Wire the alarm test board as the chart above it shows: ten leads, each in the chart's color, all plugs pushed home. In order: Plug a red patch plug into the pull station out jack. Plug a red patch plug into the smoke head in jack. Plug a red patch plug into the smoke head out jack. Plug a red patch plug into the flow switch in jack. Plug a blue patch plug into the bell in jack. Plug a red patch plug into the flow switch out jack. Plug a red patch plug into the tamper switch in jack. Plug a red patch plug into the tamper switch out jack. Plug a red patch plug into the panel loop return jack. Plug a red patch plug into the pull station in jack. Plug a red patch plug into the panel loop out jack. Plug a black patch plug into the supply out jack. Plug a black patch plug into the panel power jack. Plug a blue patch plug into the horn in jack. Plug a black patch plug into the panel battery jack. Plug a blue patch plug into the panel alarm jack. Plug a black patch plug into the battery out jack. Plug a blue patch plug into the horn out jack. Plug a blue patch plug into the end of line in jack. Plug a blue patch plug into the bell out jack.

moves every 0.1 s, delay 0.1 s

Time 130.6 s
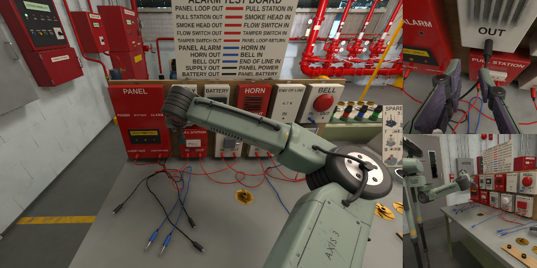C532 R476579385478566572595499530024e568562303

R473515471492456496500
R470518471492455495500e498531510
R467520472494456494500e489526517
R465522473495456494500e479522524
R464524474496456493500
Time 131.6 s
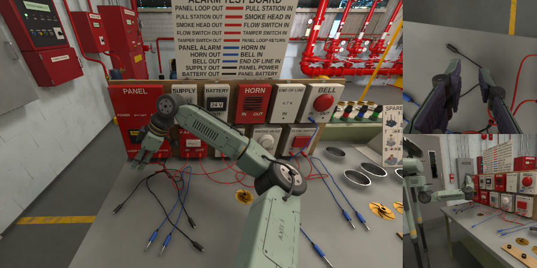C532 R443601359449585488478500598024e549583323

R468531479505456492500e449499521
R470532480506457493500e448499518
R472536481505461495500e452506513
R474538483505467496500e460509508
R480536487504478498500e471512505
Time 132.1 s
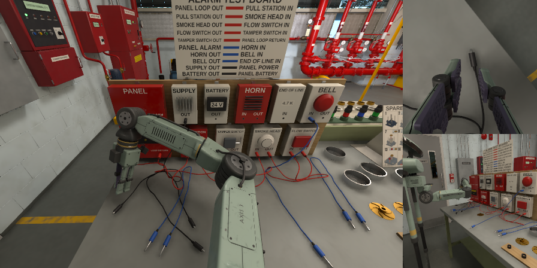C532 R426620348480592466415501552024e519586334

R488531493503490499500e488513501
R496519498e498509500
hold
hold
hold
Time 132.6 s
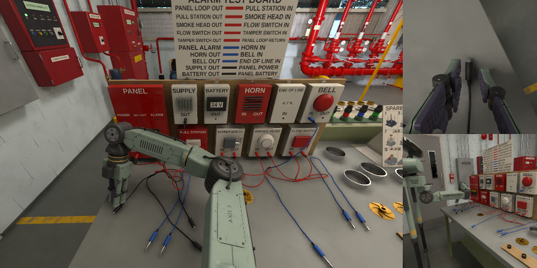C532 R423629346484593466410500544024e515590334

hold
hold
R501511500499500500500
R502520500499500501500
R502522500
R501514500
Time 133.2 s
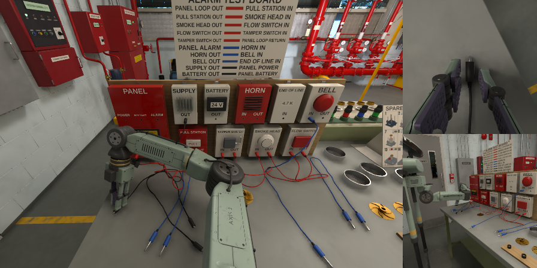C532 R423634346483592466410500544024e516593334

R500509500
R500505500
hold
R500503500500500500476
hold
hold
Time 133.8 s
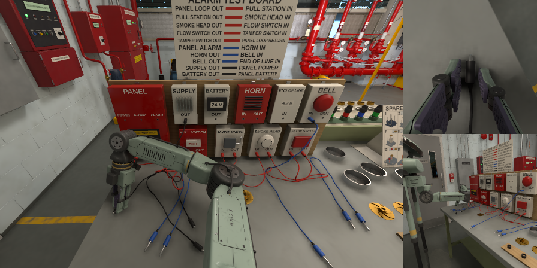C532 R423637346483592466410500544024e517595334

R499503501
hold
hold
hold
hold
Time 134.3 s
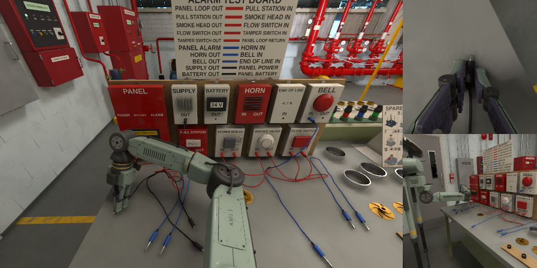C532 R423637346483592466410500544013e517595334

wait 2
R498490498e499493501
R497475497500501500500e498483502
R496455497500506499500e498475502
R496444499499513499500e498470502
R496444504498527498500e504469500
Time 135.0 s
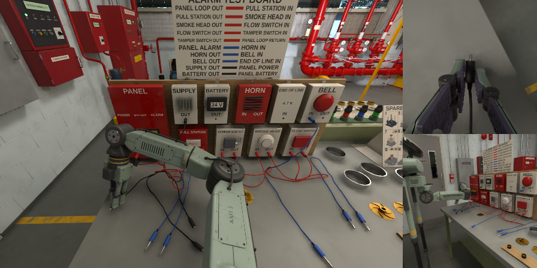C532 R422624345482593467413500549013e516586334

R496452508496539497500e513472497
R497461511496546497500e516476496
R498468513495548498500e517476495
R498472516495548499500e516475494
R499475517495548499500e514474493
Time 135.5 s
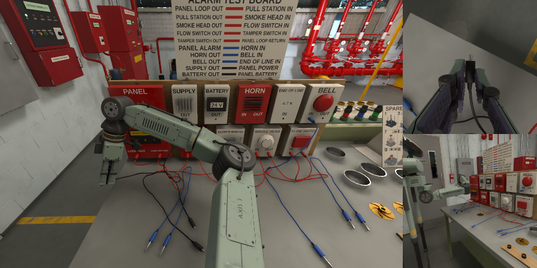C532 R421604349467592479461507592013e522575333

R499476518495548500500e513475492
R500477520495548501500e512474491
R500478522495548502500e508472491
R500479522495548503500e505470490
R499480524496549504500e500470490
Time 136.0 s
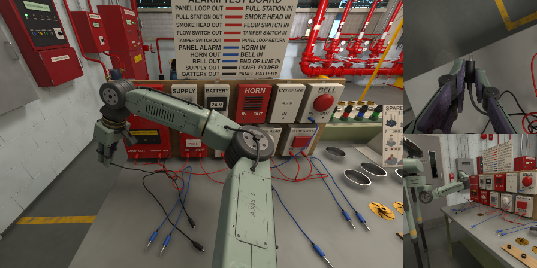C532 R420591359459591504544516588013e528561328

R499481526497549504500e492481495
R499482531498547504500e484496503
R499483536498544504500e477496504
R498486545499534504500e474493503
R498488551500522502500e472494502
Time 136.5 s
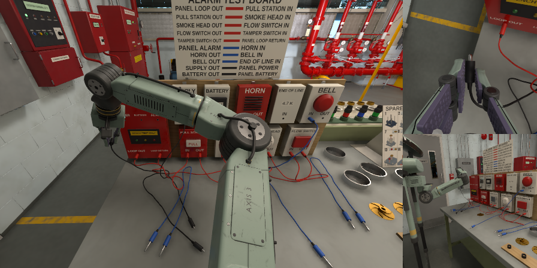C532 R420581374468590531594525524013e522553327

R498493546500511501500
R499497534
R500500517
hold
hold
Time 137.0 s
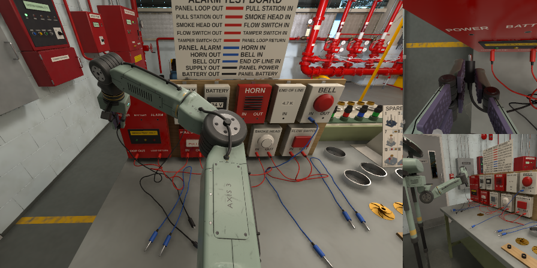C532 R420578394473589537596527504013e511552329

hold
R499499507500501500500
R499499513
R499500513499501500500
R500500510
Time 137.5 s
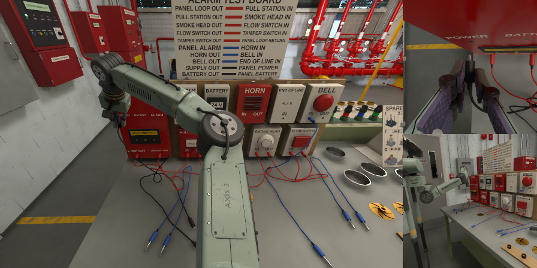C532 R419578396473589537596527504013e509552329

R500500508
R500500508
R500500509501500500500
R500500508504501500500
R500500506511504501500e513495498
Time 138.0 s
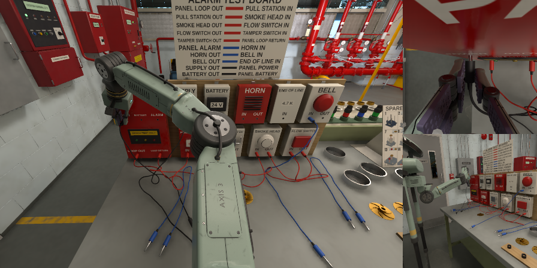C532 R419578401474589536596527503013e505553330

R500500504518506501500e523498498
R501500502522507501500e524503499
R501500502524507501500
R500501501524507501500e516509501
R500500501522506501500
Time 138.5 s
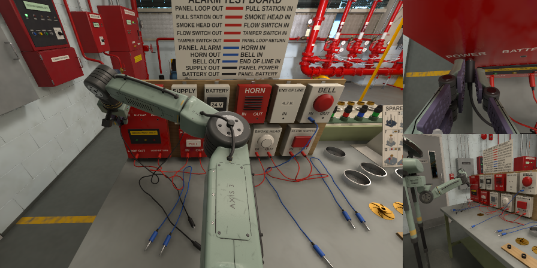C532 R419578401479572566596527501013e515553329

R500501504514504501500
R501500506507501501500
R501500507
hold
hold
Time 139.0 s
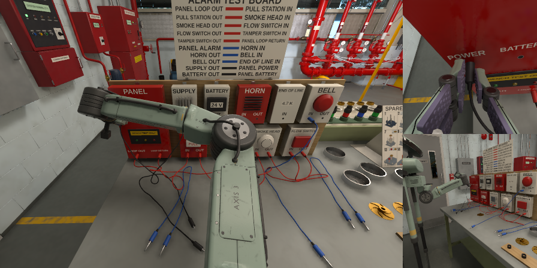C532 R419578401481560578596527502013e517555329

R500501504501501500511
R499501500
R498501499
R499500495
R502497487
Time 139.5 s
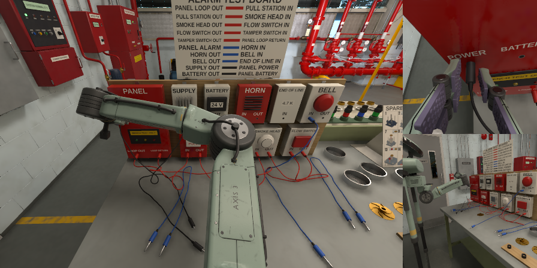C532 R419578400482559578596527501024e517555329

R505495476500498500500
R512497465499489499500
R519501457497478497500
R525507457495467495500e563517485
R525510460494460494500e561526483
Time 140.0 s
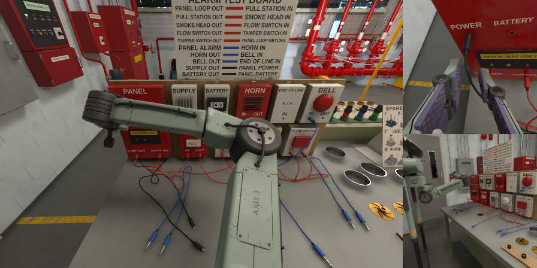C532 R425578384467562572594525521024e529556326

R525512463494457493500e554534483
R526515463495456493500
R526516464497457493500
R527519463498456492500
R526521463500457491500
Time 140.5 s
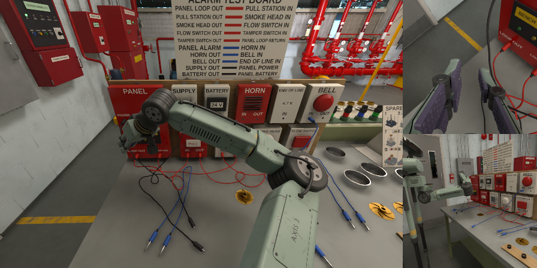C532 R438585364437572529557518580024e554573318

R526522463501458491500e506527498
R527524462501458492500e503521498
R527525463502458492500
R527527464504458492500
R527527464505457493500
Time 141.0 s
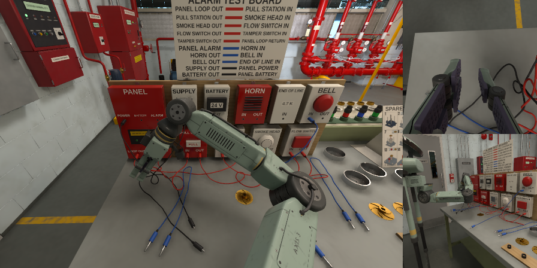C532 R453599343446582483483509598024e558590316

R527528465506457493500e496512502
R525529467507457494500e500501500
R524529469508457496500e507485496
R524530471508458497500e511475493
R523534473507464498500e512484491
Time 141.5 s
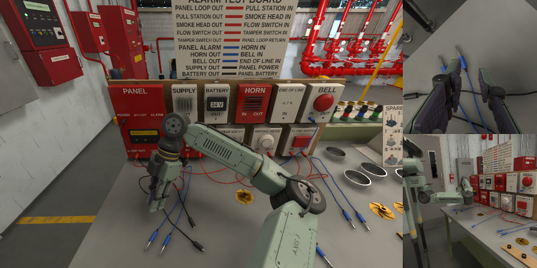C532 R465612328472589464424502565024e559591316

R522537475505470499500e510502491
R516534482503482500500
R509526491501493500500
R503514497
R501506499
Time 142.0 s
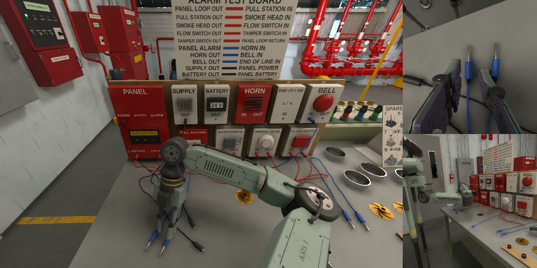C532 R473628318486592463406500534024e564592311

hold
hold
R500510499502501499500
R500520498503502499500
R500521498
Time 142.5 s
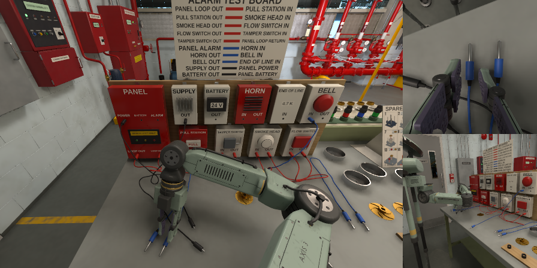C532 R473632318487593464406500535024e565594310

R500515499e501504498
R500509500e501501499
R500504500
hold
hold
R500503500500500500476
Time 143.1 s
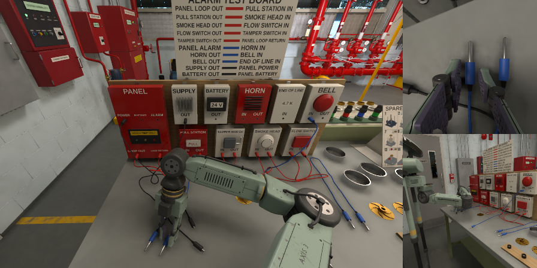C532 R473637318487593465407500536024e565596309

hold
hold
R499502501
hold
hold
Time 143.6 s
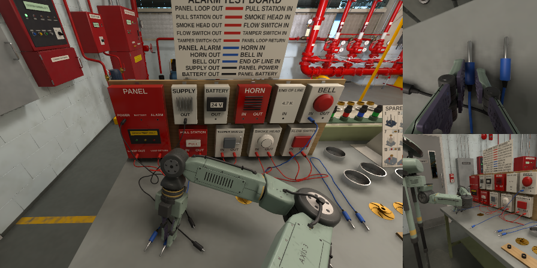C532 R473637318487593465407501536013e565596309

hold
hold
R499490499
R499476497
R502459498500504500500e504479500
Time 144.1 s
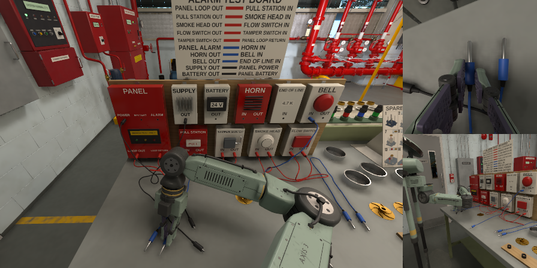C532 R473634317487593466407500536013e565596309

R507449502500511500500e508470495
R513449508499523500500
R519454514499535500500
R524462518499542500500e530476464
R527469521500544500500e529476460
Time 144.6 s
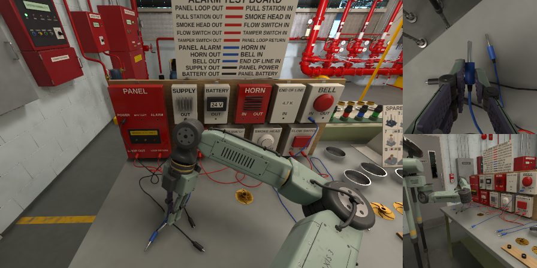C532 R481609322473593475433500574013e574580300

R530473524500544500500e527478458
R533476526500543500500e522479459
R535478527500542500500e518481461
R538479529500543500500e514480463
R539481530500541500500e510479467
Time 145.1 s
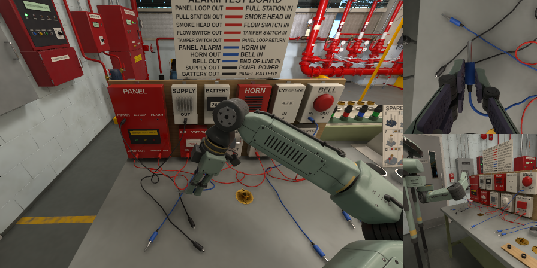C532 R498596335463593501505500600013e585569279

R541482532500541499500e506475470
R541483533501540499500e502475475
R541483534501541499500e499474480
R541483536501541499500e496473485
R540484536500540500500e492471492
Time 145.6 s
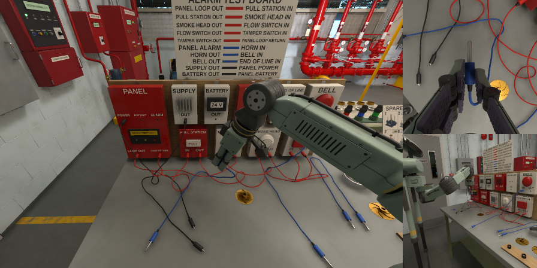C532 R517588351473593523565500576013e587559268

R540485538500540500500e492482504
R539486541501540499500e493495518
R537487545500537499500e490499528
R534487550500532499500e486499536
R528489553500522499500e483503541
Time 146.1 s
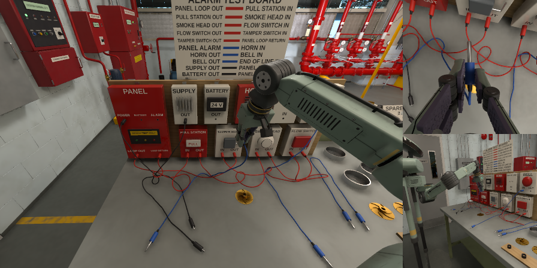C532 R538580372493594535599501516013e583552273

R519493551501511499500e481502539
R510498541501504499500
R504498530
R500499516501500499500
R499500506
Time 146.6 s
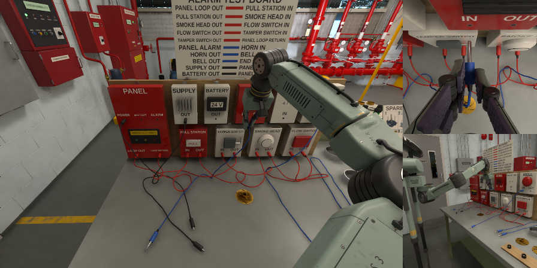C532 R546577393500594535600500500013e574552291

R499501501
hold
hold
hold
R500501503
R500501507499501500500
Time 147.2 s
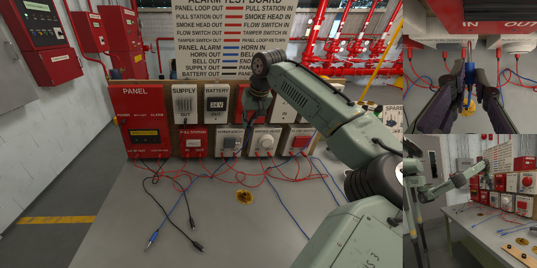C532 R546577394500593536600500501013e573553292

R500501509
R499500509
R500500509504500500500
R499500508508500500500
R500500505515499500500e517507480
